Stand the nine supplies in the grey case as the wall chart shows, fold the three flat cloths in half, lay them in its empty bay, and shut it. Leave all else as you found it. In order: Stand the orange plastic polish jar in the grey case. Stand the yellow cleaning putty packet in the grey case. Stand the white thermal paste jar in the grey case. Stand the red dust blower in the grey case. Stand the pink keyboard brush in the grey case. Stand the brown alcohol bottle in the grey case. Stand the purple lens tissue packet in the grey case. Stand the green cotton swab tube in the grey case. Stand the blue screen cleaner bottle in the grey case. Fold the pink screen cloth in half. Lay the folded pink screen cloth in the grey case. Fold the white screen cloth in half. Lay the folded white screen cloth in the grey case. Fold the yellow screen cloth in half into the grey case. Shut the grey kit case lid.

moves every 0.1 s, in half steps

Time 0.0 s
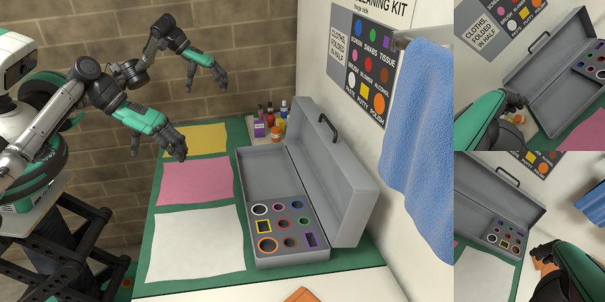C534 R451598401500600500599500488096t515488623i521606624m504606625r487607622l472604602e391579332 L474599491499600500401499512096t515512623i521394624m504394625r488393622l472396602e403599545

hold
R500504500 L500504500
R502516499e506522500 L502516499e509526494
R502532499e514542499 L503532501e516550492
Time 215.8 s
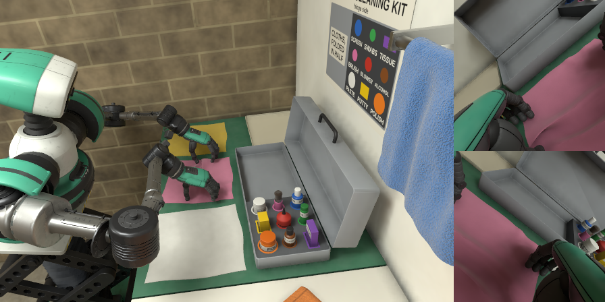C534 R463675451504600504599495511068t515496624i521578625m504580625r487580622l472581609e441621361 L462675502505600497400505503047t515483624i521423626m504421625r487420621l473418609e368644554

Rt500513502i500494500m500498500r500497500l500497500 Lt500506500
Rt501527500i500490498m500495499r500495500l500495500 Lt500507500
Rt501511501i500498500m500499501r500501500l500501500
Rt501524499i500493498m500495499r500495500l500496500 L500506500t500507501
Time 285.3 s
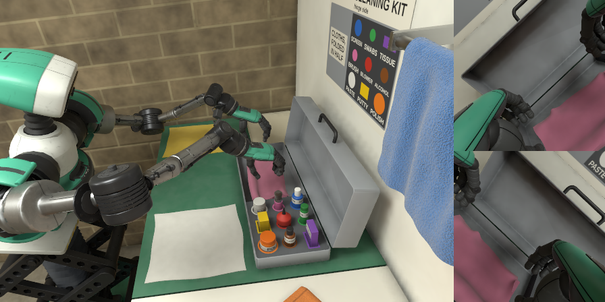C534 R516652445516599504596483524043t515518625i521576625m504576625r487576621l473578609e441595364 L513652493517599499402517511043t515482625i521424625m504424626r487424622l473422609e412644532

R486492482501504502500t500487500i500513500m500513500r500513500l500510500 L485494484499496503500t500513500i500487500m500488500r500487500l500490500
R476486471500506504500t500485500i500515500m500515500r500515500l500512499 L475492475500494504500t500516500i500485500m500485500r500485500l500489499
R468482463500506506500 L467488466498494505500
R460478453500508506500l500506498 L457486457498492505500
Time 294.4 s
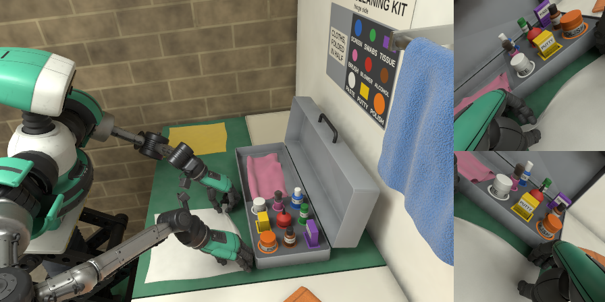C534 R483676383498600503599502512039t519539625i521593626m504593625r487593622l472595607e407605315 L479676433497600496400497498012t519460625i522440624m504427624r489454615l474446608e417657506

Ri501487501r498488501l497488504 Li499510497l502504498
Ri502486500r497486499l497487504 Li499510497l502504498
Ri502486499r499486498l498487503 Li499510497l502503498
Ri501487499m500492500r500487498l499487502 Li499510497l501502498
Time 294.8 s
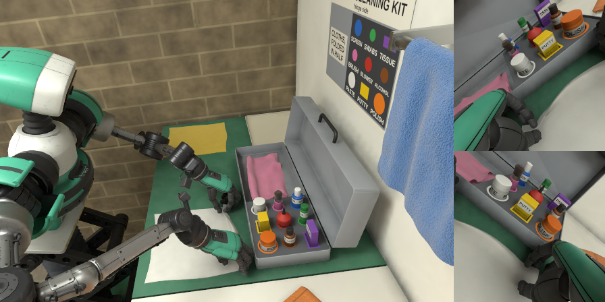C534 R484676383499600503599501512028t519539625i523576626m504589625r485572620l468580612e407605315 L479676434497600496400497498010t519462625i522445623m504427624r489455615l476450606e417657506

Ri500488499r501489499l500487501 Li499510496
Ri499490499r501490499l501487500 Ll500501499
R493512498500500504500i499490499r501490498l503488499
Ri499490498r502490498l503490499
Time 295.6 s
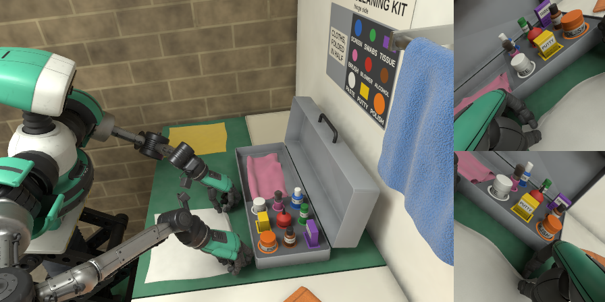C534 R483676383499600503599501513017t519539625i521555623m503586625r489547615l473556610e407605315 L480676434497600496400497498010t519462625i522446623m504427624r489455615l476452604e417657506

Ri499490497
Ri499491497l501497498
Rl501497498
Rl501497498
Rl501497498
Rt496506499i501507503r499508507l497501503 Lt496494499i499493502m500502501r499493507l496495505
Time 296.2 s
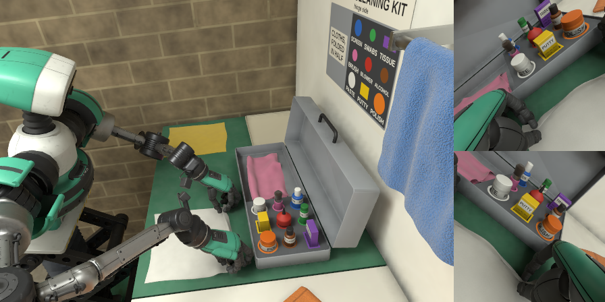C534 R483676383498600503599501512018t518536625i521552623m503586625r489546615l475550606e407605315 L480676434497600496400497498010t519462625i522446623m504427624r489454615l476451605e417657506

Rr499507507 L498508501t496493499r499494507
R495508498t497507499r499504505l498500502 L498506501t496493499m500503501r499497504l498498503
R497506499t499506500r499497501l500497500 Lt497499499i500497501m500504500r500504501l500504500
Rr500495500 L501504504m500504500l500504500
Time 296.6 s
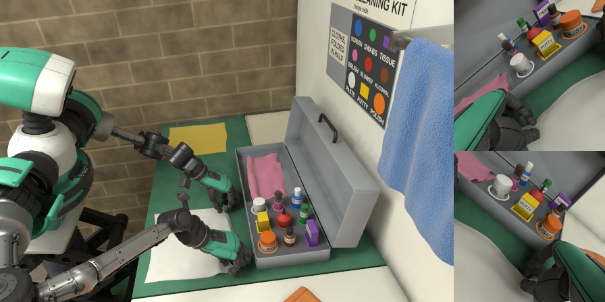C534 R483675383498600503599502513014t515544625i521559626m504587625r487550622l473550609e407605315 L479676433497600496400497498009t517459625i521439625m504432625r488451622l472450609e417657505

Rt500504500 Lm500504500r500503500
Rt501508496i499494498m501497499r500515500l498510501 L501504502m500504500
Rt502522490i499485495m501492499l500517500 Lm500504500
Rt504533483i498479492m501488499 L500504500m500504500
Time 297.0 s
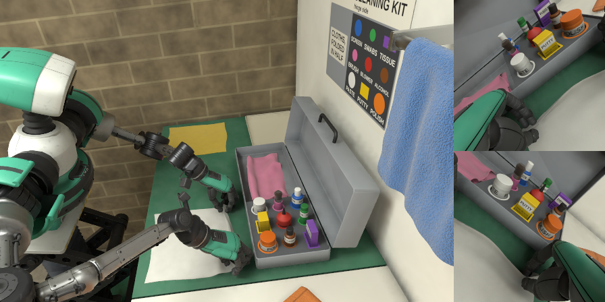C534 R483676383498600503599502512009t514547624i521559626m504582625r487562622l472562610e407605315 L479676434497600496400497498007t516459624i521439625m504436625r487453622l472451609e417657506

Rt504533483i498479492m500490499 Lm500504500
Ri499478491 Lm500504500
Ri502477491 Lt499501500m500504500
Rt508531484r500499500l500499500 Lm500504500
Rm500499500 Lm500504500
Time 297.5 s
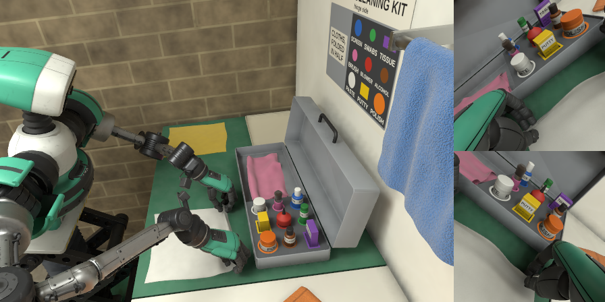C534 R483676384497600504599502513004t511549623i516560626m504575624r487564622l473566609e407605315 L479676434497600496400497498005t515459624i521439625m504440625r487453622l472451609e417657506

Rt508533483i503475490m500497499r500498500l500498500 L500506500m500505500
Rm500497500r500498500 Lm500505500
Ri501474490 Lm500505500
R500504500t508528484r500499500l500499500 L497504499m500505500
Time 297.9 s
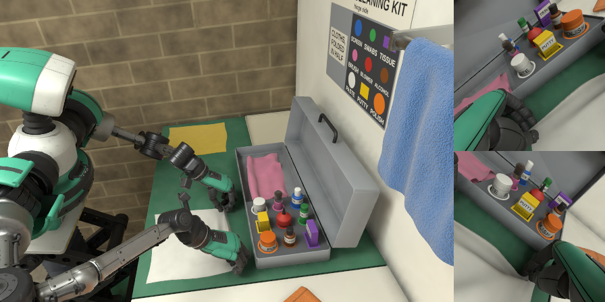C534 R483676383497600504599502512000t509561619i523553625m504574624r487562622l473564609e407605315 L480676434497600496400497498003t515460624i521439625m504444626r487453622l472451609e417656506

Rt510520488m500497499r500499500 Lm500505500
Rt509518489i496483492l500499500 Lm500506500
R499504498t509516491i497489495 Lm500506500
Lm500506500
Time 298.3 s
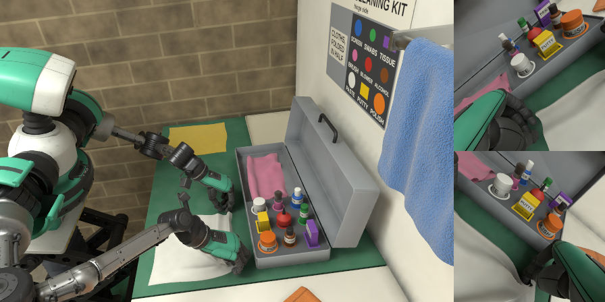C534 R483676383497600503599503512000t510565617i522543622m504576624r487561622l473563609e407605315 L479676434497600496400497498000t515460624i521439625m504450626r487453622l472451609e417657506

Lt501491497i500505498m500502498r500497500l500497500
R500504500 Lt503478491i500512496m500504496
Ri497492496 Lt504469484i499517494m501507495r500497500l500497500
hold
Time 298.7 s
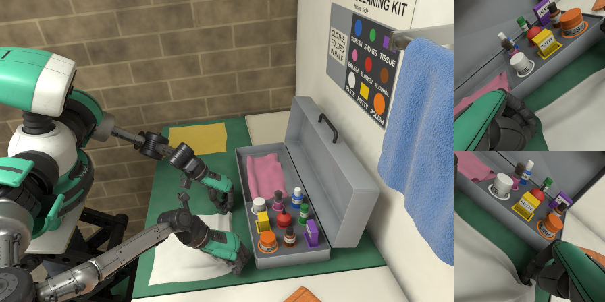C534 R483676383497600503599502512000t510565617i522544622m504576624r487561622l473563609e407605315 L479676434497600496400497498000t516450621i521443624m505452624r488450622l472448609e417657506

L500502500t503478488i499513495
Lt501487493i500509496m500504498
Lt500496497i500504499m499501500
L500504500t499504501i500499501m499499501
Lt499506501i500497501m499498501
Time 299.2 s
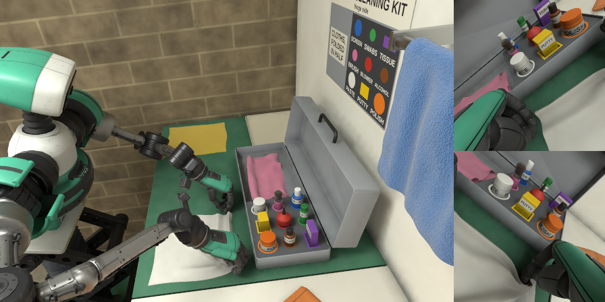C534 R483676383497600503599502512000t510565617i522544622m504576624r487561622l473563609e407605315 L479676434497600496400497498000t516452621i521443625m504452624r487449622l472447609e417657506

hold
R500506500
Li500498501
Lt499502501
hold
Lt499492497i500503499m501502499
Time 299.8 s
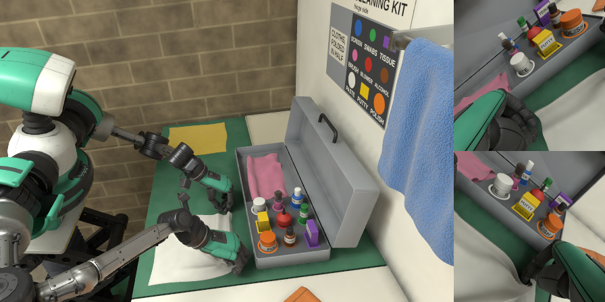C534 R483676383497600503599502512000t510565617i522544622m504576624r487561622l473563609e407605315 L479676434497600496400497498000t516456622i521442625m504451624r487449622l472447609e417657506

Lt501480491i499510496m501505497
Lt502475487i499513494m501507496
R499504498t508511493i497493496 Lt501482490i499510495m500505497r500499500l500499500
Rt506493502i499503500m500496500r500505500l499505500 L500502500t500499498i500501499m500494500r500491501l499492501
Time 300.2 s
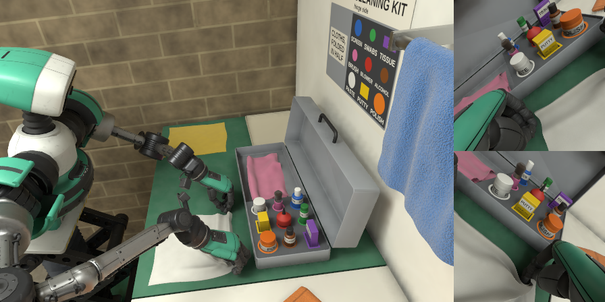C534 R483676383497600503599502512000t510565617i521545623m504576624r487561622l473563609e407605315 L479676434497600496400497498000t516450620i521443624m504452624r487449622l472447609e417657506

R500502500t503472507i501524504m500498501r500510500l499511500 L501500502t498523503i501487501m499479503r500484501l498482501
Rt500456507i501530503m500499501r501510500l500511500 L503498501t498531504i501483502m499476502r500481500l500481500
R500500500t502455507i501530503r500510500l500509500 Lt498529504i500482502m500480502r500488499l501488500
R499500498t510462504i500523501m500500501l500505500 L502500499t500515501i500489501m501485500r500491499l501491499
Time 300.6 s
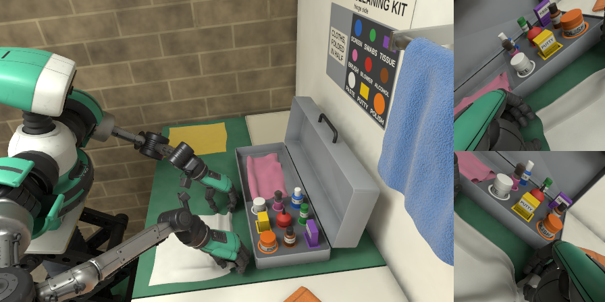C534 R483676383497600503599502512030t509528623i521571625m504575625r488572622l473575609e407605315 L479676434497600496400497498034t514478624i522427626m503431625r487430622l471427610e417657506

R499500498t508482500i500506500 L500500500i499493500m501489500r500495500l501495499
R500498500t504495500i500499500 L500498500t501501500
R500498500t499504500 Lm500496500
R500498500t498506500m500499500 L500496500i500502500m500499500
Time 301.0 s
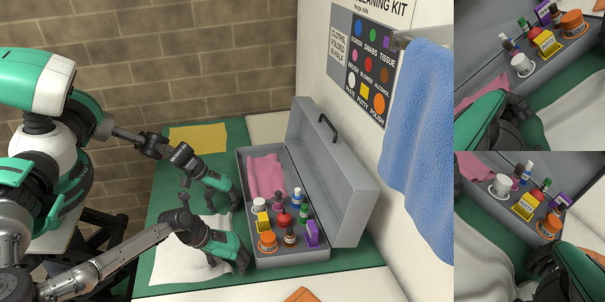C534 R483675383497600503599503512048t516513624i521576625m504575626r487576622l472577609e407605315 L479676434497600496400497498047t514483624i521421626m504420625r487425622l472423609e417657506

R500494500t499505500i500499500 L499494498t500499500i500504500m500504500
R499486498 L499488498t501499500
R500482496 L500482496m500504500
R500480496 L500480496
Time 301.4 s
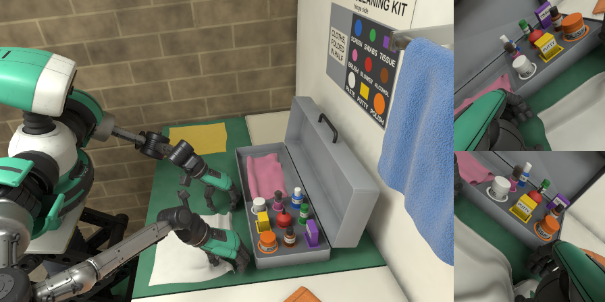C534 R483673383497600503599503512042t515518624i521575625m504575626r487576622l472577609e406605314 L479673433497600496400497498043t515482624i521424626m504424625r487425622l472422609e418656505

R500480496 L500480494
R500480496 L500480496
R500484496 L501482497
R499490498
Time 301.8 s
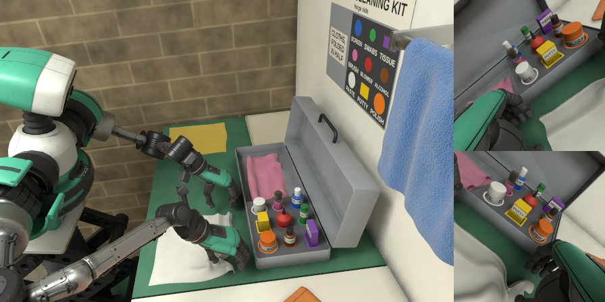C534 R483669382497600503599503512042t515518624i521575625m504575626r487576622l472577609e405604314 L479669432497600496400497498042t515482624i521424626m504425625r487425622l472422609e419654503

hold
hold
R502500499500496500500 L500500496
R501500497500490500500 L502498493
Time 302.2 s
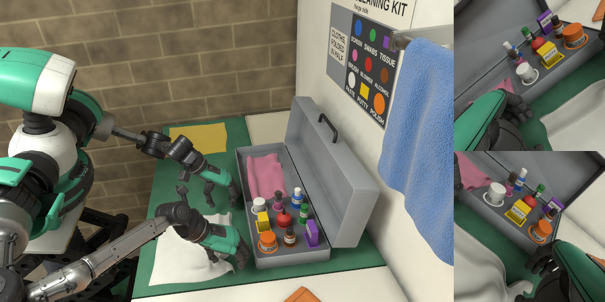C534 R483669382497600503599503513042t515518624i521575625m504575626r487576622l472577609e404604314 L480669432497600496400496498042t515482624i521424626m504425625r487425622l472422609e420654503

R500500496500486500500 L502498488500502500500e510494498
R499498496499482498500 L501498487501504497500e513490501
R500498496499478498500 L502500484501504497500e513486499
R500498496499474498500 L503498481501504497500e511484496
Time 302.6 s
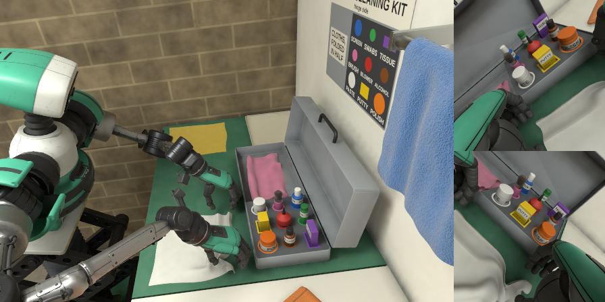C534 R483669381497600502597503526042t515518624i521575625m504575626r487576622l472577609e403605313 L480669429498600497400498500042t515482624i521424626m504425625r487425622l472422609e422653503

R500498494499472498500 L503500480500504500500e508488493
R498500494500470500500 L503504480500504500500
R500502496499470498500 L502506484
R501504497501474497500 L502510488
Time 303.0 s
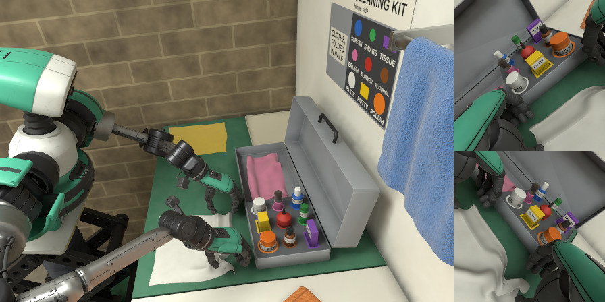C534 R483669380497600501589502545042t515518624i521575625m504575626r487576622l472577609e401605312 L481670425498600497400498503042t515482624i521424626m504425625r487425622l472422609e423651501

R499510498501482497500 L501514491
R497518499500490500500 L500516494
R497522499 L499516498
R498520501 L500514500
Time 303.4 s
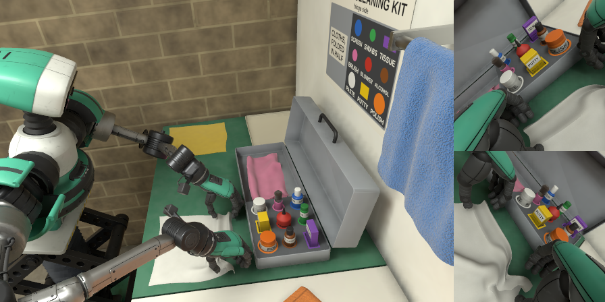C534 R483672379498600501584501553042t515518624i521575625m504575626r487576622l472577609e401606312 L481673424498600497400498503042t515482624i521424626m504425625r487425622l472422609e423652500

R498516501 L500512500
R498512501 L499508498
L499504498
hold
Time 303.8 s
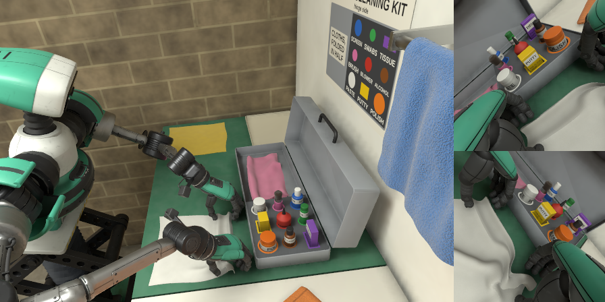C534 R483675379498600501585501553042t515518624i521575625m504575626r487576622l472577609e401607312 L481675424498600497400498503042t515482624i521424626m504425625r487425622l472422609e422653500

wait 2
R500500500
R500502500 L500502500
R500506500 L500504500
R500506500 L500506500
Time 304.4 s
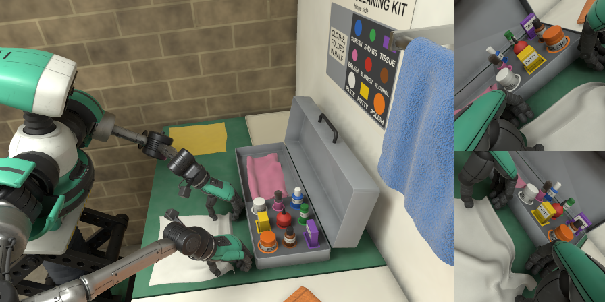C534 R483675379498600501585501553042t515518624i521575625m504575626r487576622l472577609e401607312 L481675424498600497400498503042t515482624i521424626m504425625r487425622l472422609e422653500

R500506500 L498504501
R498506501m500501500 L498504501
L500504500
hold
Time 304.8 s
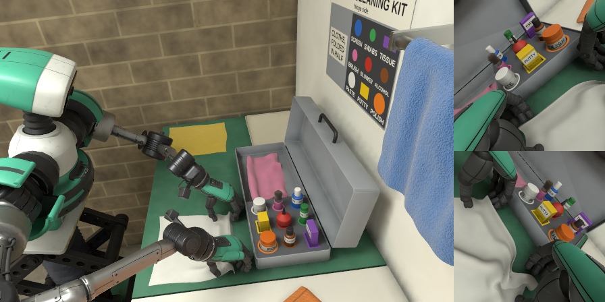C534 R483676380498600501585501553042t515518624i521575625m504575625r487576622l472577609e401607312 L481676424498600497400498503042t515482624i521425626m504425625r487425622l472422609e422653500

R500506500 L500506500
Li501501499
L500504500m499499501
Rt500501501
Rm500501501
Lt500499501i500499501
Rm500501500
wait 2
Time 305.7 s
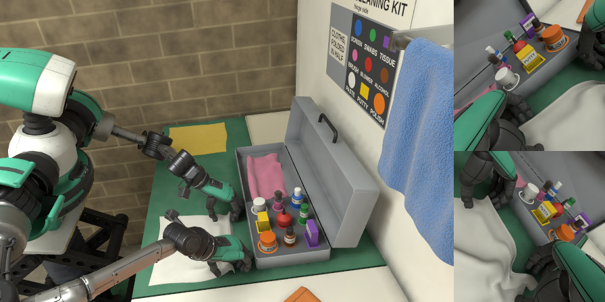C534 R483676380498600501585502553042t515519625i521575625m504576625r487576622l472577609e402607312 L481676424498600497400498503041t515481625i522425626m504425625r487425622l472422609e422653500

Rt500504500i500498500m500497500r500497500l500497500 Lt500495500i499503500m500503501r500504500l500503500
R500504500t500506500i500496500m500495500r500495500l500495500 L501504502500500500500t500493499i499506500m500505500r500506500l500506500
Ri500496500m500495500r500495500l500495500 L501502502t500493499i500506500m500506500r500506500l500506500
R500502500t500507499i500496500m500495500r500495500l500495500 Lt500494500i500506500m500506500r500506500l500505500
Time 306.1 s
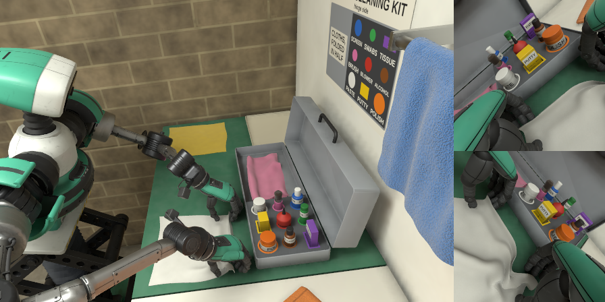C534 R483676380497600501585502553036t515520625i521571625m504571625r487571622l472572609e402607312 L481676424499600497400499503030t515475624i521431626m504429626r487431622l472429609e422653500

Rt500503499i500496500m500495500r500495500l500495500 Lt500496500i500506500m500506500r500506500l500505500
Ri500496500m500495500r500495500l500495500 Lt500496500i500506500m500506500r500506500l500505500
Ri500496500m500495500r500495500l500495500 Lt500495500i500506500m500506500r500506500l500505500
Ri500496500m500495500r500495500l500495500 Li500506500m500506500r500506500l500505500
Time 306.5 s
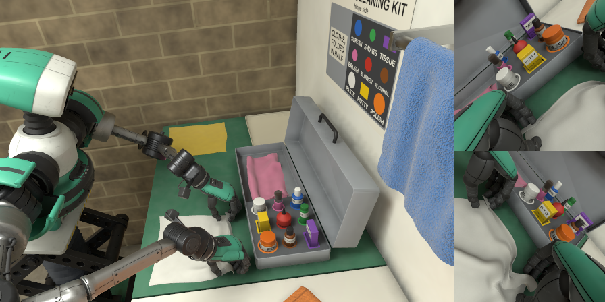C534 R483676380497600501585502553029t515521624i521566625m504564625r487564622l472566609e402607312 L481676424499600497400499503019t515470625i521438626m504434626r487439622l472435609e422653500

Ri500496500m500495500r500495500l500495500 Lt500495500i500507500m500506500r500506500l500505500
Ri500496500m500495500r500494500l500495500 Lt500495499i500507499m500507499r500506499l500505500
R500502500i500495500m500495500r500494500l500495500 Lt500495499i500507499m500507499r500506499l500505500
Ri500495500m500495500r500494500l500495500 Lt500495500i500507500m500506500r500506500l501505500
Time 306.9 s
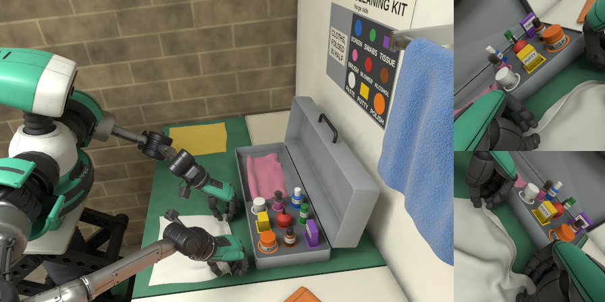C534 R483676380498600501585502553023t515521624i521560625m504558625r487557622l472559609e401607312 L481676424498600497400499503008t515466624i521444626m504442625r487447621l472441609e422653500

Ri500495500m500495500r500494500l500495500 L500502500m500505500r500505500l501505500
R500504500i500495500m500495500r500494500l500495500 Lt500495500i500502499m500506500r500505500l500505500
Ri500495500m500494500r500494500l500494500 Lt500492499m500507499l500505500
Ri500495500m500494500r500495500l500494500 Lt500493499m501508499l500505500
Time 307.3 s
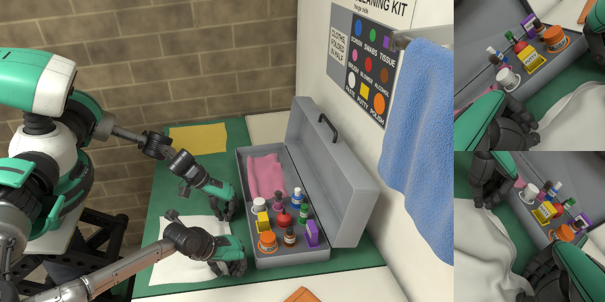C534 R483676380498600501585501553017t515521624i521554626m504552626r487549622l472552610e402607312 L481675424499600497400499503003t515464626i521446626m503444627r487452622l472448609e422653500

R499502498i500495500m500494500 L498504501t501485495i499509497m501506497r500501500l500504500
R499504498i500494499m500495499 L498504501t502473488i498517494m501510494
Rt500504500m500499499 Lt504464482i498520492m501513493
Rt501517497i499493497m500496498 L500502500t504468483
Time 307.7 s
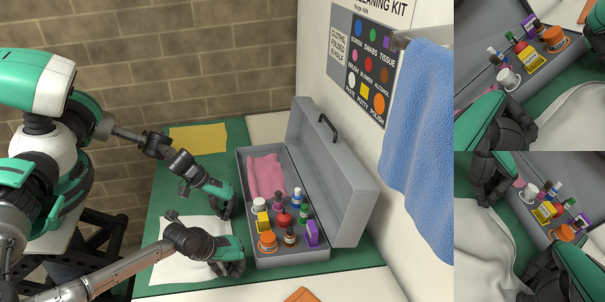C534 R483676380498600501585501553011t515523624i521549625m504548625r487547622l472549609e401607312 L481675424499600497400499503000t514457623i520451625m504445626r487453622l472451609e422653500

R500502500t503530492i499488495m501493497 Li500518491
Rt504537486i498483492m501490495 Lm501512494
R500502500t504532487
Rt504532486i496483491 L499502498
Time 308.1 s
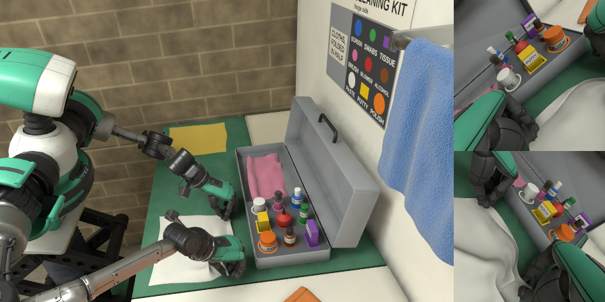C534 R483676379498600501585501553000t515532624i521548625m508546625r487547622l472549609e402607312 L481675424498600497400499503000t514457623i521451625m504445626r487453622l472451609e422653500

Rt504533486i497482491
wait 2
R500504500
L499500498
R500502500
L502502499
hold
L500502500
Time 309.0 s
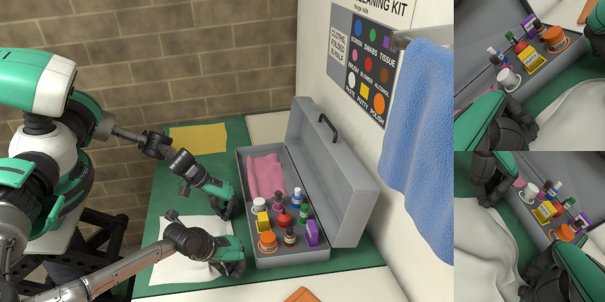C534 R483676379498600501585501553000t516532624i521548625m508547625r487547622l472549609e401607312 L481675424498600497400498503000t514457623i521451625m504445626r487453622l472451609e422653500

hold
hold
hold
hold
R500504500
hold
R500502500
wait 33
L502498499t505472485i498517492m501511494
L502496499t503483492i499507497m500504497r500493501l498494501
L502494499t501505500i500490501m500492499r499485501l498484501
L503494501t500521502i500480500m500489499r500478500l500477500
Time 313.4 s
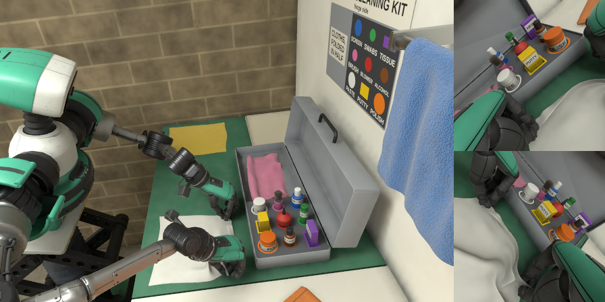C534 R483676379498600501585501553000t516532624i521548625m508546625r487547622l472549609e401607312 L481674424498600497400498503000t514456623i521448626m504443625r487446622l470444610e422653500

L503492501t501525502i501482500m500486500r501482500l502484499
L503492501t500516501i500487500m500490501r501490499
L502492499t500505500l501497500
L502492499m500498500
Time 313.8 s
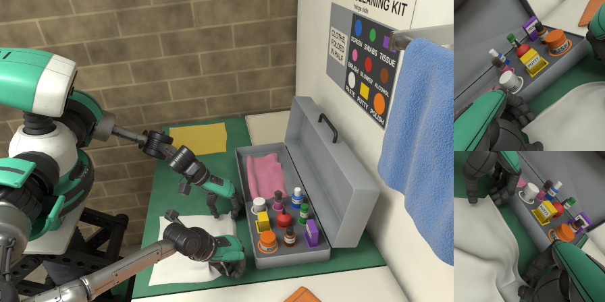C534 R483676379498600501585501553000t516532624i521548625m508547625r487547622l472549609e401607312 L482673424498600497400498503034t515478625i521429626m504429626r488429622l472428609e422652499

L503492501t500499500
L503494501
L500496500
L500498500
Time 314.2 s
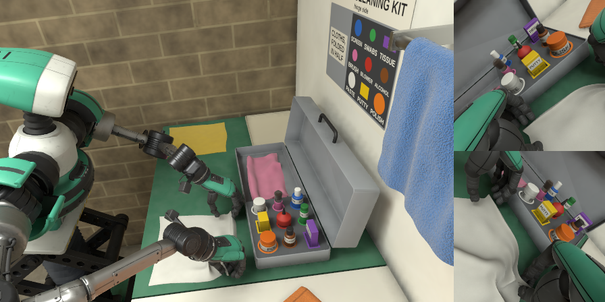C534 R483676379498600501585501553000t516532624i521548625m508546625r487547622l472549609e401607312 L482672424498600497400498503034t515478625i521429626m504429625r488428621l472427610e423652499

hold
hold
hold
L502500499500500494500
L506500500499500487500
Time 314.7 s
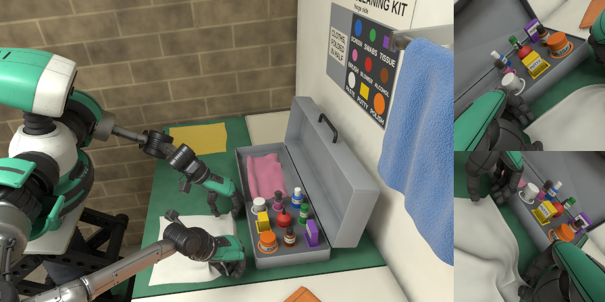C534 R483676379498600501585501553000t516532624i521548625m508546625r487547622l472549609e401607312 L482671424500600497400500503034t515478625i521429626m504429625r488428621l472427610e423652499

L508500499500500478500
L510500498500500472500
L508502499497500471500
L509504501499500475500
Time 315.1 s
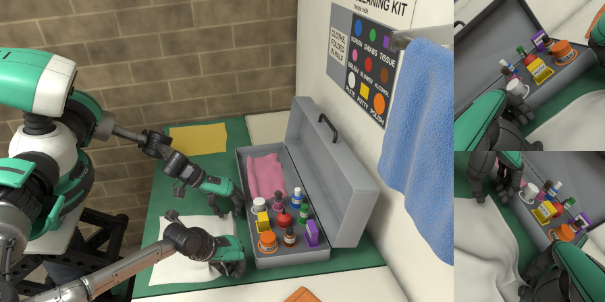C534 R483676379498600501585501553000t516532624i521548625m508547625r487547622l472549609e401607312 L485672424517598496402517503034t515478625i521429626m504428625r488428621l472427610e421654503

L506508500499500486500
L502512499500500494500
hold
L500504500
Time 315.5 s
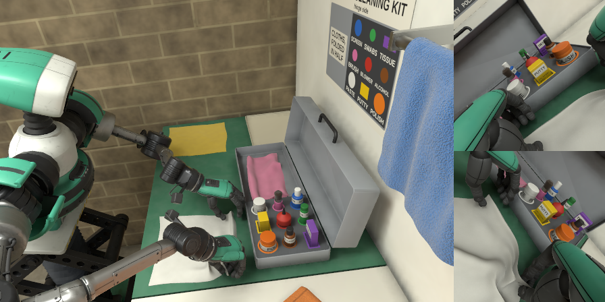C534 R483676379498600501585501553000t516532624i521548625m508547625r487547622l472549609e401607312 L486673424524597496403524503034t515478625i521429626m504428625r488428621l472427610e419655504

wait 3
L500500500
L502504499
L502506499
L502506499
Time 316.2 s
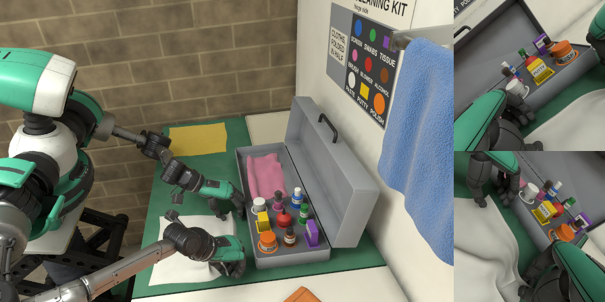C534 R483676379498600501585501553000t516532624i521548625m508546625r487547622l472549609e401607312 L486674424524597496403524503034t515478625i521429626m504429625r488428621l472427610e419655504

L503504501
L503506501
hold
L501506502
L496506501
L492506501t501500500
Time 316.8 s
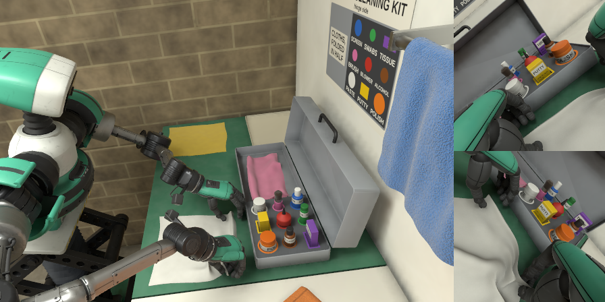C534 R483676379498600501585501553000t516532624i521548625m508547625r487547622l472549609e401607312 L486674424524597495403524503033t515477624i521429626m504429625r488428621l472427610e419655504

L489506500
L488506498t501503500
L488506498t501505500
L486506497t500506501
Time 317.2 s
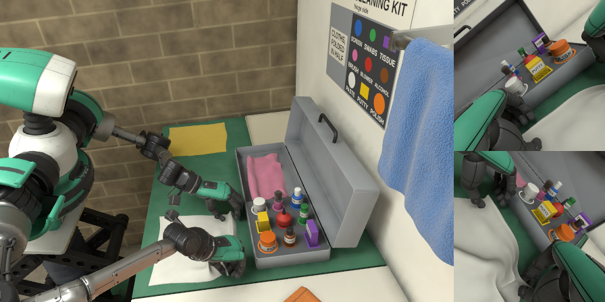C534 R483676379498600501585501553000t516532624i521548625m508547625r487547622l472549609e401607312 L484675423524597495403525502029t515473623i521429626m504429625r488428621l472427610e418656504

L486506497t500508501
L486508497
L487508499t500510502
L485508500t500512502
